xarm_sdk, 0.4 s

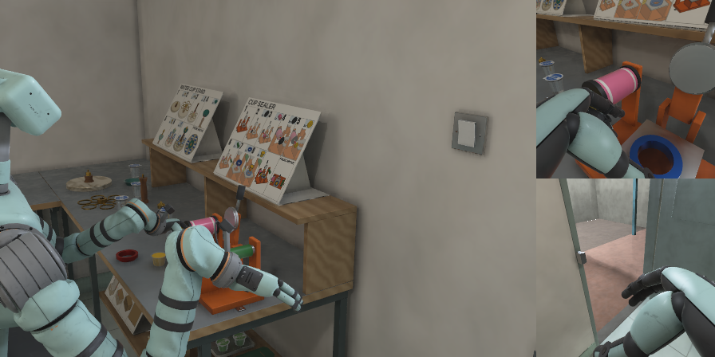R 492 -351 252, 66 23 -71, 34 -94 1, 62, tips 12 2 104, 17 76 106, 3 76 106. L 560 208 153, 62 -36 -69, -51 -86 0, 59, tips 13 10 103, 13 -86 105, 5 -36 62. Base. Camera -3 -1088 731, 51 81 -27, 85 -53 0
right.set_servo_cartesian([491.7, -351.4, 251.6, 179.4, -44.8, 20.3])
right.set_gripper_position(649)
right.move_thumb(12.5, 2.0, 104.4)
right.move_index(17.5, 76.4, 105.6)
right.move_middle(2.9, 75.9, 105.6)
left.set_servo_cartesian([559.5, 207.9, 153.4, -180.0, -46.0, -30.5])
left.set_gripper_position(618)
left.move_thumb(13.0, 10.2, 103.3)
left.move_index(13.3, -85.7, 105.0)
left.move_middle(5.2, -36.2, 62.2)
base.move(0.0, 0.0, 0.0)

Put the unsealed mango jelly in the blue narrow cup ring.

right.set_servo_cartesian([491.9, -351.4, 251.6, 179.5, -44.9, 20.3])
right.set_gripper_position(650)
right.move_thumb(12.5, 2.1, 104.3)
right.move_index(17.6, 76.4, 105.5)
right.move_middle(3.0, 76.2, 105.5)
left.set_servo_cartesian([557.0, 216.7, 168.7, -180.0, -46.0, -29.5])
left.set_gripper_position(499)
left.move_thumb(13.0, 1.2, 104.3)
left.move_index(13.3, -80.7, 105.0)
left.move_middle(5.2, -36.8, 61.5)
base.move(0.0, -0.1, 0.0)
